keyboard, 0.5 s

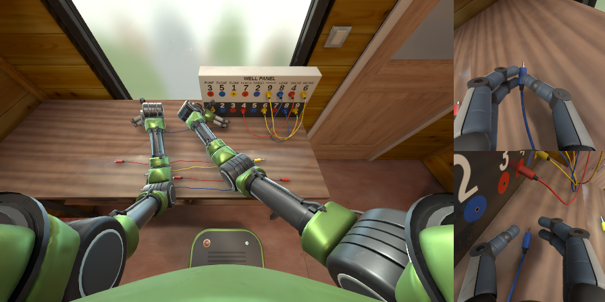R -7 602 592, 83 55 13, 38 -38 -84, 31, tips 0 -25 146, 12 23 147, -12 22 147. L -462 584 578, -83 54 15, 40 39 83, 3, tips 0 -4 141, 12 -24 147, -12 -23 150. Base. Head 0 56. Camera 638, 0 83 55, 100 0 0

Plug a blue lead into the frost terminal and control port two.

R> a10 f5 s5 x14 thumb 0 6 -2 index 0 -6 -1 middle 0 -6 -1 L> x3
